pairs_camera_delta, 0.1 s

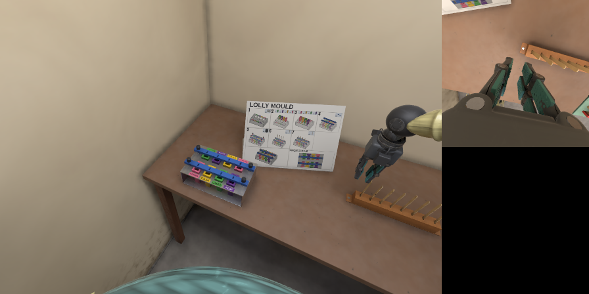R 501 91 740, -1 70 71, 88 35 -33, 22. Base. Camera 778, 0 -71 -71

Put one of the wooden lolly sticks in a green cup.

position x=+37 y=+10 z=+0 rotation rx=+0.0 ry=-0.5 rz=-1.3 | base forward=+0 left=+0 turn_left=+0.0
